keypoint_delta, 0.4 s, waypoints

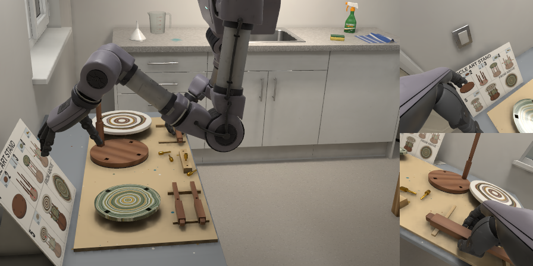R -71 796 1864, 4 97 -26, -99 0 -15, 21, tips 15 28 124, 22 63 126, 5 64 125, -11 40 66, -27 38 59. L -286 481 1048, 9 96 27, 99 -10 2, 96, tips 15 12 123, 26 -105 124, 5 -106 125, -16 -106 122, -40 -102 103. Base. Camera 1629, 1 39 92, 100 -3 0

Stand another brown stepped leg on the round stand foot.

R500500500483500497517500503t501512497i499491498m500493498r500500499l500500499 L500500501500500498500500498 B500500500
